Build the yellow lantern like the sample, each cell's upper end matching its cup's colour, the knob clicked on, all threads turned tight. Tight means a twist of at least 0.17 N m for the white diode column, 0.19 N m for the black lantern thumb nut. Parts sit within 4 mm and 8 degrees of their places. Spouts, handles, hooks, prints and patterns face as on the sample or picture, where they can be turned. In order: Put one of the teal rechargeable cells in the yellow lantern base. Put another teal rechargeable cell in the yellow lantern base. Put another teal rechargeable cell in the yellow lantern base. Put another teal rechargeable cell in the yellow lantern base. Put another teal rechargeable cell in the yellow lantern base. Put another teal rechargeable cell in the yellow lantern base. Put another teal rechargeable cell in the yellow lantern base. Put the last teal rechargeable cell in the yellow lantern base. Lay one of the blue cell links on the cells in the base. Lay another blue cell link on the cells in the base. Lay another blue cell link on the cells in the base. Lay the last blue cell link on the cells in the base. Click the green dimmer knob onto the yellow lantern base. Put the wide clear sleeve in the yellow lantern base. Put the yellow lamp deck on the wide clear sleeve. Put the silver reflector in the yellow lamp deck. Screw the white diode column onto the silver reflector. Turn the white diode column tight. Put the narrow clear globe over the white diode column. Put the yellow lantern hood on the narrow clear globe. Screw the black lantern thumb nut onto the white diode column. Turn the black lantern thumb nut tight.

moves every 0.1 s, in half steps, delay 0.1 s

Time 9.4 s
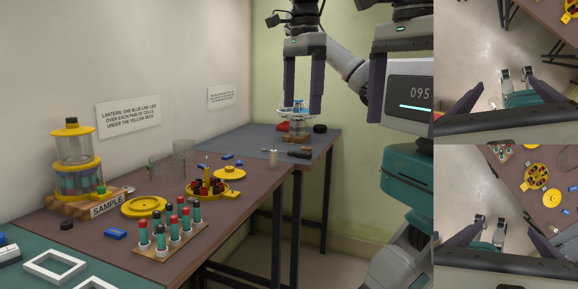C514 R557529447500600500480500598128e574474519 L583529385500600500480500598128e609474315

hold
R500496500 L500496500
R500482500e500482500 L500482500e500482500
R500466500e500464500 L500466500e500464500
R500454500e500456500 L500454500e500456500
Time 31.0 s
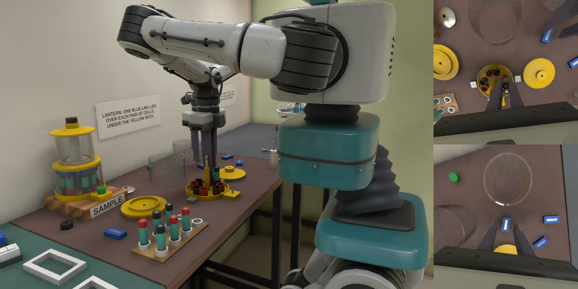C514 R492584525500600501582500558042e557484546 L499578479500600500550500587016e470485415

hold
hold
L500500500500500500513
hold
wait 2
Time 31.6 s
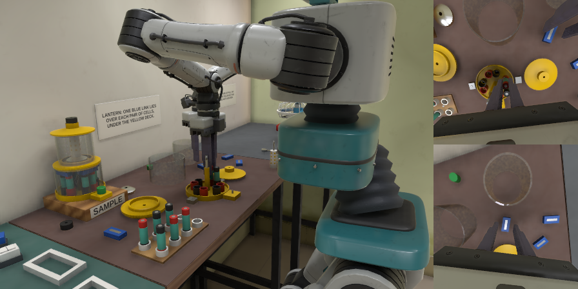C514 R492584525500600501582500558042e557484546 L499580479500600500550500587016e470486415

hold
hold
L500494500
L500468500e501476495
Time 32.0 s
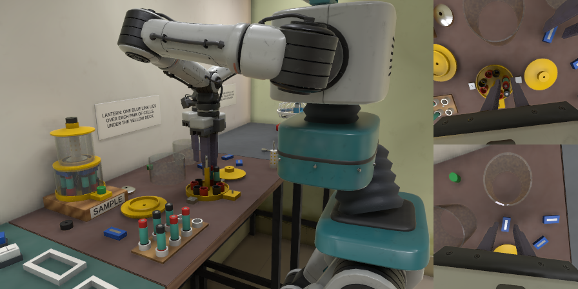C514 R492584525500600501582500558042e557484546 L499580479500600500550500587029e470486415

L500436500e503460489
L500414500e504452484
L499404494
L495416471
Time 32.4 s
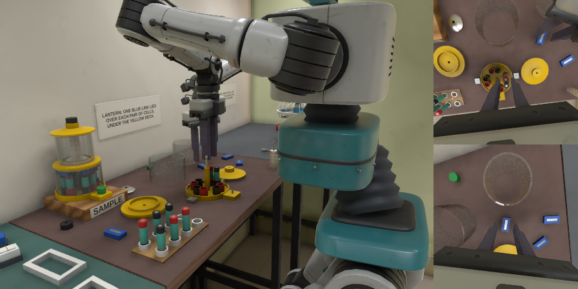C514 R492584525500600501582500558042e557484546 L499565479500600500550500587029e471479413

L490438443
L484464417
L481484400
L480498394e478492397
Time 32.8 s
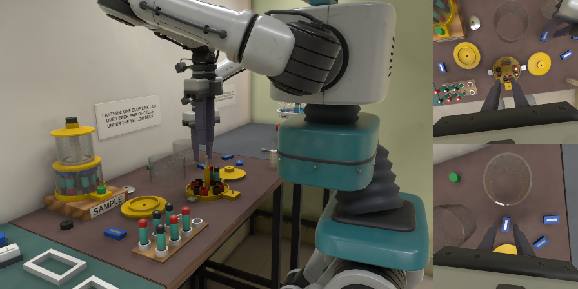C514 R492584525500600500582500558042e557484546 L497553465500600500550500586029e468471400

L479508392e486496395
L481516391
L480522394
L480528394
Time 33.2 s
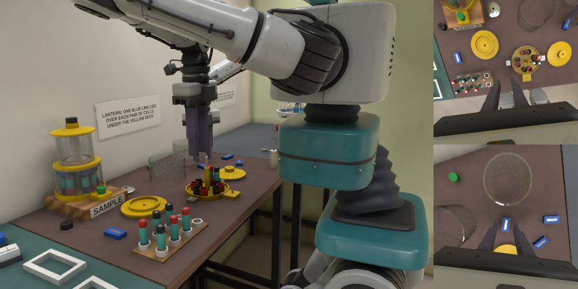C514 R492584525500600500582500558042e557484546 L492555441500600501550499586029e464471376

L481532395
L481540400e520536391
L483548406e527540399
L488554426e524544422
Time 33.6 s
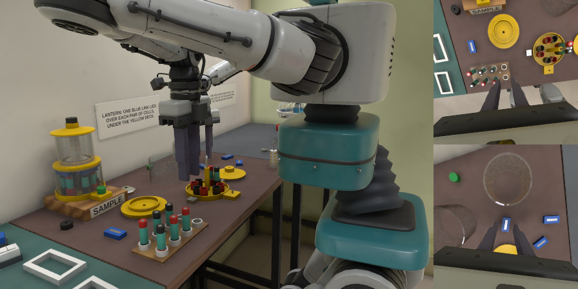C514 R492584525500600500582500558042e557484546 L488563418500600501550499586029e467479350

L493554451e516534452
L496534477
L499510494
hold
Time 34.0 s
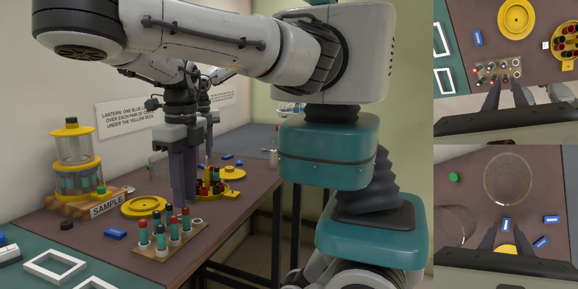C514 R492584525500600500582500558042e557484546 L487572409500600500550500586029e471486338

L500500500
hold
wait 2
L498516501
L498532501
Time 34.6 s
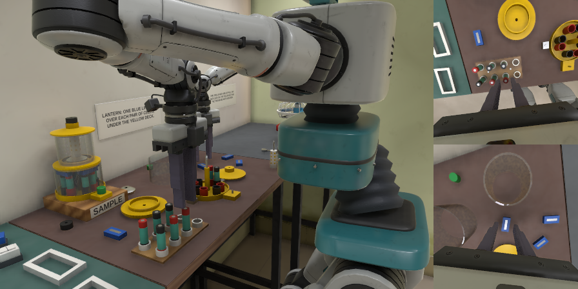C514 R492584525500600501582500558042e557484546 L487572409500600500550500586029e471486338

L500538500
L500534500
L500522500
L500510500
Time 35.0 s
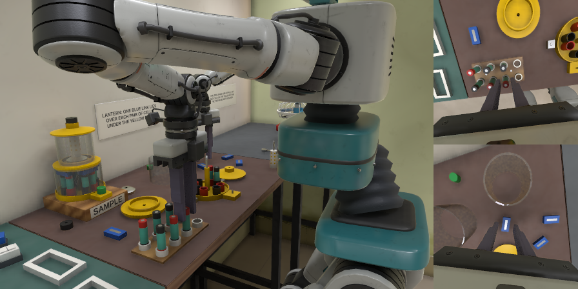C514 R492584525500600501582500558042e557484546 L486580409500600500550500587029e469489340

hold
hold
L500500500500502500485
hold
hold
